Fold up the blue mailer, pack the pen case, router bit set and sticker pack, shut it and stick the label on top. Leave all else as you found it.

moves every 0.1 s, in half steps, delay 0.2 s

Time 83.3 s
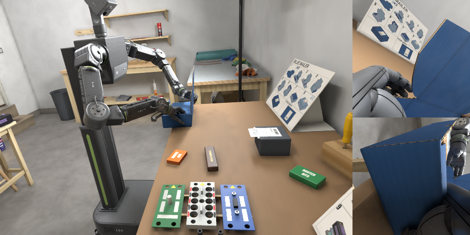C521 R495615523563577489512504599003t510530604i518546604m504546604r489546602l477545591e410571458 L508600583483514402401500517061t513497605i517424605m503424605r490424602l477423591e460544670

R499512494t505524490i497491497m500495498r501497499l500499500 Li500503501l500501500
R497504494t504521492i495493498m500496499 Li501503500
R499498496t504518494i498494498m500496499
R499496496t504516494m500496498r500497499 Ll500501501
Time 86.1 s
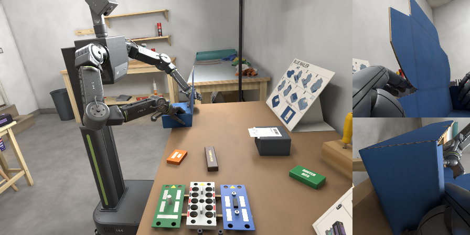C521 R495614522563577489512504599005t510529604i517548605m503547605r490547602l477545592e409570458 L513607581476545414445567550081t512510603i518415605m503411606r490410602l477415587e468551655

L496518501
L496512499501500496500
Rr500498499l499499500 L492506499500500490500
Rm500497498 L491502497498500484500t497505499e501502496
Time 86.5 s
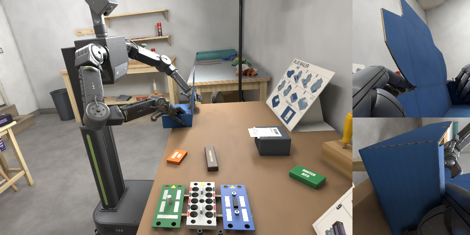C521 R495614522563577489512505599005t510529605i517547605m504547605r490547602l477545592e409570458 L513610581477546414449570551081t515508604i518415605m503411606r490410602l477415587e469553652

L490500498495500483500t495506498
Ri500497499 L490500498496500484500t495507497
Rl501500500 L490500498498500484500t493508497i501495499
Rr500499500 L489500496498500484500t492509496i501495498
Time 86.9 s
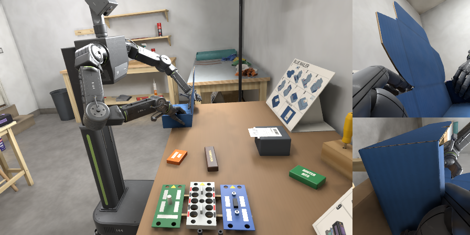C521 R495614522563577489512505599005t510529605i517547605m503547605r489546602l476545592e410570458 L513610582481548414456574551081t517506604i517415605m503411606r490410602l477414587e469553652

Rt500513495 L490500498498500484500t493509496i501494498
L490502498496500486500t492508496
Rr500498499 L492502499496500488500t495508496
Rl499499499 L494502499499500490500t490508496i502500500
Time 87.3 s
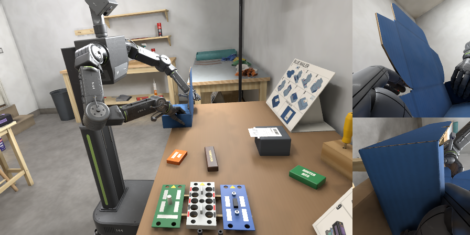C521 R495614522563577489512504599005t510529604i518547605m503547605r489547603l477546592e410570458 L512609581485548414462578550081t517507604i517409603m503411606r490410602l477414587e468553653

Li502501501
Lt489509496
Lt489510495i502501501
Lt491510495i502502501
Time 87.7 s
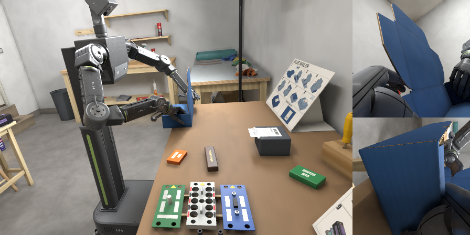C521 R495614522563577489512504599005t510529604i518547605m503547605r489547602l476546592e410570458 L511609581487548413465579550081t517506604i517408603m503411606r490410602l477414587e468553654

Rl501500500 Lt493511495
R498500500t499513496
R498504500 L496504501t492512494i501502501
R498506500
R498510500 L496504501500500498500t492513494
R500512500 Lt492513494
R500516500 Lt492514494
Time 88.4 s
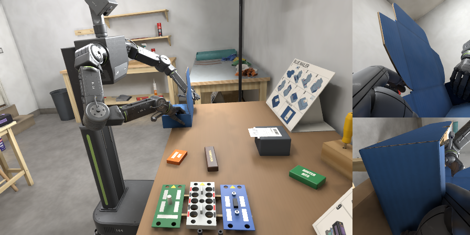C521 R495614522563577489512504599005t510529604i518547605m503547605r489547602l477546592e410570458 L511609581487548413465580549081t516507603i518410604m503411606r490410602l477413586e468554654

R500518500 Lt492514493
R500520500 Lt493515493
R500524500t505514496i500496499m500498500 Lt497516493
R500526498 Lt493516492
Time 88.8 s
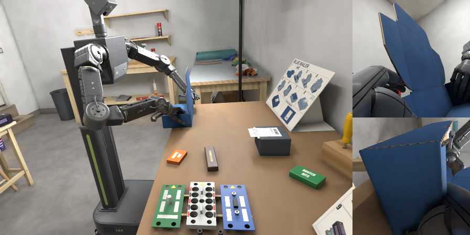C521 R495615523563577489512504599005t509529604i518547605m503547604r489546602l477546592e410571458 L511609581487548413465580549081t515507604i517411604m503411606r490410602l477413586e468554653

R500526498
Lt495517491
Lt494517491
Lt493518491
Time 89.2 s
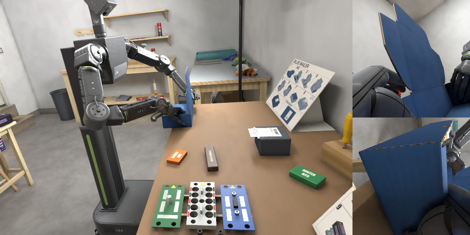C521 R495615523562578489513504599005t509528605i518546605m503546605r489546602l477546592e410571458 L511609581487548413465580549081t515508604i517411604m503411606r490410602l477413586e468554653

Li502500500
Lt493519491
R500518498 Lt493519490
R500510498
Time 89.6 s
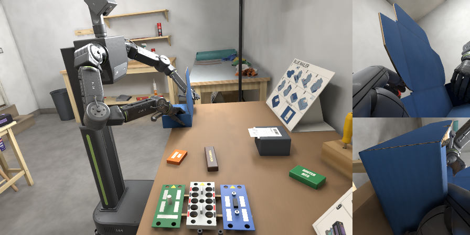C521 R495615523561578489513504599005t508528605i518546605m503546605r489546602l477546592e410571458 L511609581487547413465580549081t515508604i517412604m503411606r490410602l477413586e468554653

R502500498 Lt492519490i502499500
R500492498
R500490498r501498499 Lt491520490
Lt490520489i501499500
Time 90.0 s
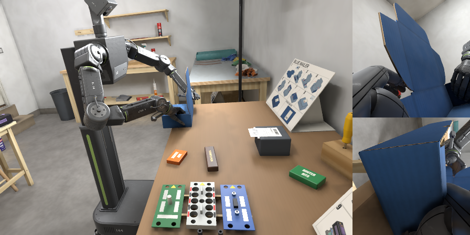C521 R495615523561578489512505599005t509528605i518546605m503546605r489546602l477546592e410571458 L511608581487548413465580549081t516509604i518412605m503411606r490410602l477413586e468553654

Rt502513496i499496498m500497498 Lt490520489i500499500
Lt490520489i500499500
Lt489520489
Rt500513495i500495498 Li500499500
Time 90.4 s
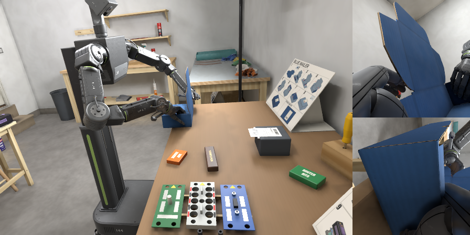C521 R495614522563577489512505599005t511529605i518547605m503547605r490546602l477546592e410570458 L511608581487548413465580549081t516509604i518411604m503411606r490410602l477413586e468553654

Rt502523490i500490496m501494497r500496498 Lt489520489
Rt504534481i499484492m501491495r500495498l501498500
R498500500t504534481i499484492 Lt488520489
R498504500t504534481i498483492m500490495r501495498l501498499
R498508500l500497499
R500510500t504534481r501494498 Lt487520489
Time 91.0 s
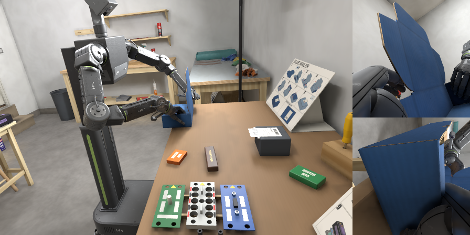C521 R495614522563577489512505599003t511530604i517546604m503546604r489546602l478546592e410570458 L511608581487548413465580549081t516510604i518410604m503411606r490410602l477413586e468553654

R500512500l501499499
R500516500 Lt487519489
R500520500 Lt487519489
R500524500
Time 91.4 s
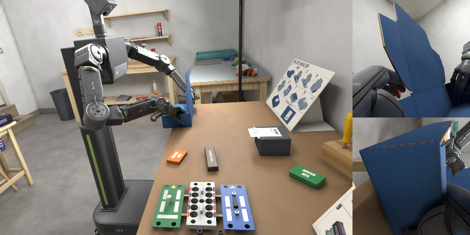C521 R495615523563577489512505599003t510530604i514545604m502546604r490545602l477545591e410570458 L511608581487548413465580549081t514510603i518410604m503411606r490410602l477413586e468553654

R500526498t508536480i502485493m502492496l500501500 Lt487518489
R502530498 Li501501500
R502532498
Lt487518489
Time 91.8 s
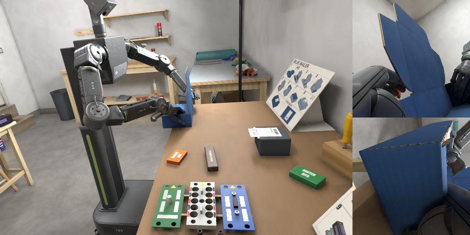C521 R495615523562577489513504599003t509529604i516545604m502545604r490545602l477545591e410571458 L511608581487548413465580549081t514509604i517410604m503411606r490410602l477413586e468553654

R500532498
Lt487519489
hold
Lt488519489
Lt489519489i502501500
Lt488519489i502503501
Li502504501
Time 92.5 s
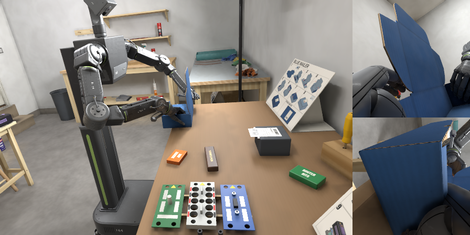C521 R495615523562577489513504599003t509529604i518545604m502545604r490545602l477546591e410571458 L511608581487548413465580549081t513509604i517412604m503411606r490410602l477413586e468553654

Li501505502
Li501507502
Lt488518490i501508503
Lt488517490i501507502
Li501507502
hold
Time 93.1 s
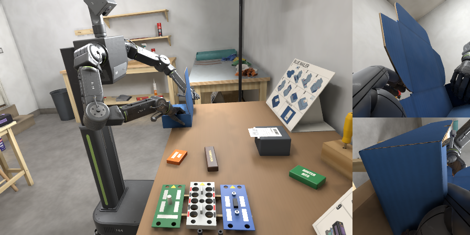C521 R495615523562577488513504599003t509529604i518545604m502545604r490545602l477546591e410571458 L511608581487548413465580549081t513510603i517414605m503411606r490410602l477413586e468553654

Rt507534483i499487493r500496498 Lt487515491
R500528498t503516495i499494498m501497499r500498499 Li502502500
R500524498t500499500i499500500m500501500r500501500 Li503500500
R502520498i500501500l500501500 Lt487514491i503499499
R502514498t501499500i500502500m499502500r500502500l500502500 Li503498499
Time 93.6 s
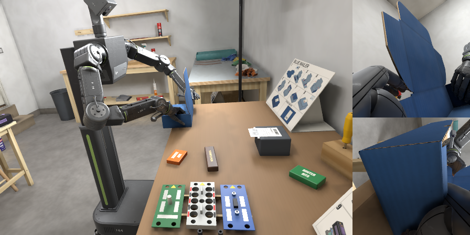C521 R495615523562577489513504599004t509529605i518545604m503545604r489545602l477546591e410571458 L511608581487547413464580549081t513510603i517417606m503411606r490410602l477413586e468553654

R501510496t501500500i501502500m500502500r500503500l500503500 Lt487514491i502497499
R501506496t501498499i500504500m500504500r500504500l500505500 Li502496499
R501502496t503493499i500510500m500509500r501508500l500508501 Lt486513492i502496499
R502498498i500509501m500509501r500508500l500508501 Li502495499
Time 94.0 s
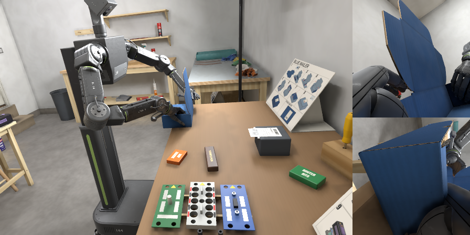C521 R495615523561578489512504599009t508525605i518547604m502547604r489547602l477548591e410571458 L511608581487548413464580549081t514509604i518416606m503411606r490410602l477413586e468553654

R500496498t503497500m501506501r500508500l500508500 Lt485513492
R500494498m501503501r500504500l500505500 Lt485513492i501497499
R500494498r500502500 Lt485512492i500497499
hold
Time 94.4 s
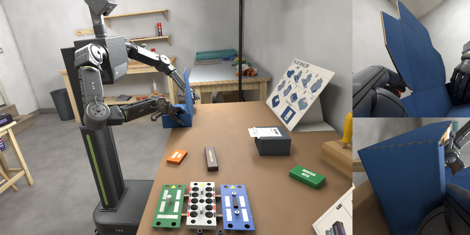C521 R495614523563577489512504599024t511519604i518557605m503556605r490556602l477557592e410570458 L511608581487548413464579549081t515508604i519412605m503411606r490410602l477413586e468553654

Rt500501500 Lt484511493i500498499
hold
hold
R494486501t500498500i500503500m500503500r500503500l500503500 Li500499500
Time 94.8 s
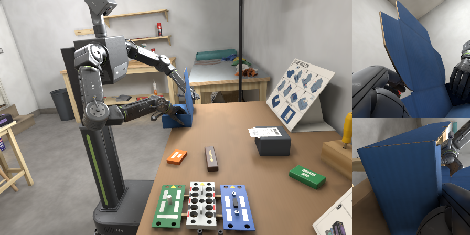C521 R495614522564576489512504599024t512521604i518557605m503557605r490558602l477560592e410570457 L511608581487548413464579549081t514508604i518410604m503411606r490410602l477413586e468553654

R490470503500500502500t500497500
R487460506504504514500t500496500i500504500m500504500r500504500l500504500 Lt484510493
R487462508506506525500m500502500r500502500l500502500
R487466508510508537500t500497500i500503500m500503500r500503500l500503500 Lt483511493
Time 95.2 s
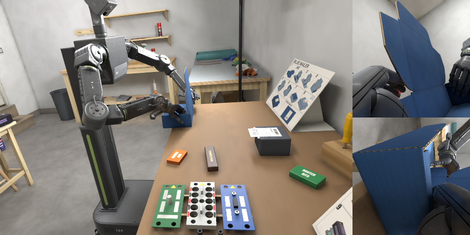C521 R494610523563577490512504599028t512519604i518560605m503560605r490561602l477562592e410569457 L511608581487548413464579550081t514508604i518410604m503411606r490410602l477413586e468553654

R487466510512510541500 Li500501500
R487466510513510543500t500497500i500503500m500503500r500503500l500503500 Lt483511492
R485468510513512545500
R485468510511510545500t500497500i500503500m500503500r500503500l500503500
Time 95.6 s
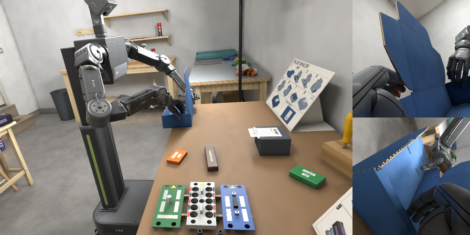C521 R491605524545589491517501599034t512516604i518563605m503563605r490564602l477565592e414567456 L511608581487548413464579550081t514508604i518410604m503411606r490410602l477413586e468553654

R488470512511512543500
R488478516509520531500t500495500i500504500m500504500r500504500l500504500
R487488520505530521500t500498500i500502500m500502500r500502500l500502500 Lt483511492i501501500
R484494525502536512500t500495500i500505500m500505500r500505500l501503500 Li501503501
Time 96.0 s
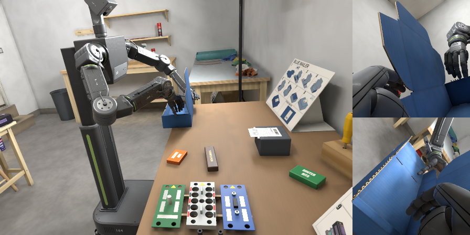C521 R488599526520598495523500597041t512513604i518566605m503566605r490567602l477568592e420566457 L511608581487548413464579549081t514508604i517411604m503411606r490410602l477413586e468553654

R484496527501538508500t500498500i500502500m500502500r500502500l500501500 Li500504501
R484498527499540508500t501494500i500506500m500506500r500506500l500504500 Li500505502
R486498526499540508500t501498500i500502500m500501500r500501500l500502500e506510513 Li500505502
R486498526499540508500t500493500i500506500m500506500r500506500l501503499e513500506 Li501505502
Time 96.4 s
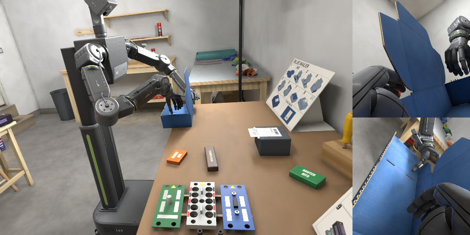C521 R485598530511599494544501590049t512509604i518570605m503570605r490571602l477572592e421568459 L511608581487548413464579549081t513508604i517413604m503411606r490410602l477413586e468553654

R486498526501538508500t500498500i500502500m500502500r500502500l500502499e517494504 Li501505501
R486498526501538508500t500493500i500506500m500507500r500507500l500507498e519498507
R484496527499538508500t500498500i500502500m500502500r500502500l499503499e522500509 Li501503500
R484496527499540508500t500493500i500507500m500506500r500506500l500506498e526500514
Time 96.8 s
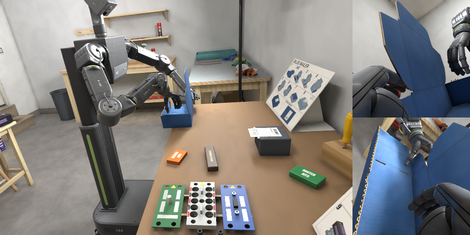C521 R482598534504600492564504577059t513504604i518575606m503575606r489576602l477576591e423569461 L511608581487548413464579549081t513508604i517417606m503411606r490410602l477413586e468553654

R484496527499540508500t500497500i500503500m500502500r500502500l500502499e530496514 Li501502501
R486498526499538508500t500494500i500506500m500507500r500506500l500505498e547474505 Li501502501
R486498526499538508500t500497500i500502500m500503500r500503500l500502499e570442493
R486498526499538508500t500494499i500505499m500506499r500506500l500505498e592410490
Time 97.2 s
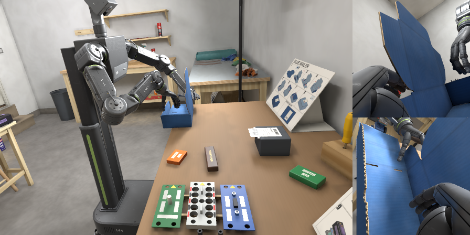C521 R479597539497600491580508559071t513498604i518581606m503580606r489581602l477581589e427569464 L511608581487548413464579549081t513508604i517417606m503411606r490410602l477413586e468553654

R485500522499538508500t500497500i499502500m500503500r500503500l500503499e596396496 Lt485511493
R486518516501532506500t500496499i500504499m500505500r500505500l500503498e574420505
R487538510501522506500t500499500i500501500m500501500r500501500l500501499e542458510 Lt486511493
R489562506501512504500t500498499i500502499m500502499r500503500l500502499e522484511
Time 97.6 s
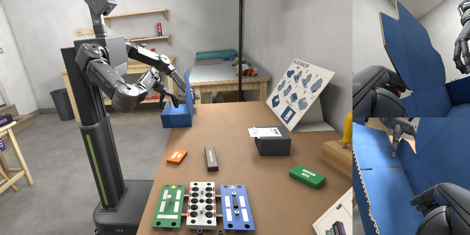C521 R476597543491599492591512540080t512492604i518587605m503587605r489587602l477586587e441556463 L511608581487548413464579549081t513508604i517417606m503411606r490410602l477413586e468553654

R490574503t500499500m500502500l500501500e508504511 Lt486512493
R492576501e497516509 Lt487512493
R492568501e489526508 Li501502500
R492560501e489524506 Lt487512493
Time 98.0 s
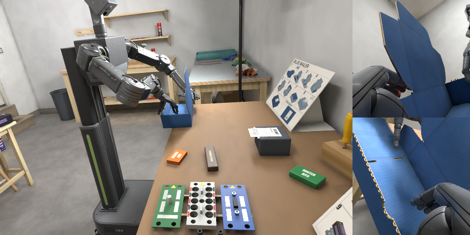C521 R474608544488599493594513532080t512490603i518586605m503590605r489590602l476588586e447551465 L511608581487548413464579550081t513508604i517417606m503411606r490410602l477413586e468553654

R492550501t500502501i500502500m500497500r500497500l500499500 Lt488512493
R496534501 Li501502501
R498526500t500501500i500499500m501496501l500499501 Li501503501
R502522500t500506502i500497501m502495502r500494500l500496502 Lt489512493
